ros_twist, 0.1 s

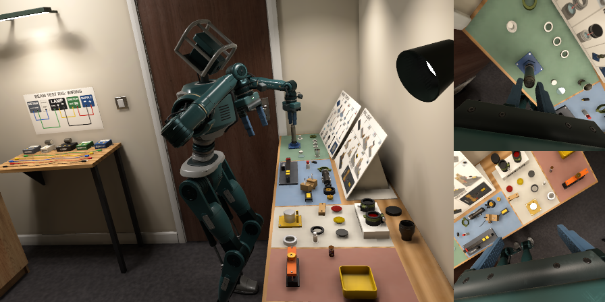R 355 -308 362, 28 -4 -96, -14 -99 0, 110. L 320 459 150, 0 0 -100, 75 -66 0, 27. Base. Camera 726 -1465 723, -38 86 -34, 93 35 -14

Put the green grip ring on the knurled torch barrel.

right_twist: {linear: {x: 0.000, y: 0.000, z: 0.000}, angular: {x: 0.00, y: 0.00, z: 0.00}}
right_gripper: {position: 0.110}
left_twist: {linear: {x: 0.020, y: 0.046, z: 0.055}, angular: {x: 0.00, y: 0.00, z: 0.13}}
left_gripper: {position: 0.060}
cmd_vel: {linear: {x: 0.000, y: 0.000}, angular: {z: 0.00}}
